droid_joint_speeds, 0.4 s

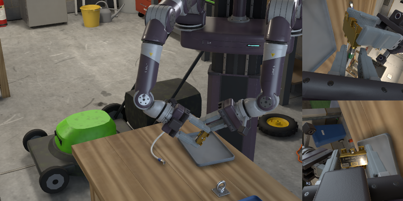R joints 9 81 5 67 -114 -66 110, 523 -72 105, -2 85 -53, 17 -52 -84, 54. L joints -8 65 25 73 -92 -59 -61, 470 -65 120, -1 -87 -50, 16 -49 85, 25. Torso joints 846. Camera 1724 68 818, -87 -22 -43, -24 97 -2

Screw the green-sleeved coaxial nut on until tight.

[0.00, -0.01, 0.00, 0.01, 0.00, 0.00, -0.01, 0.53, 0.11, 0.38, 0.02, -0.32, 0.17, -0.59, -0.35, 0.93, 0.000]
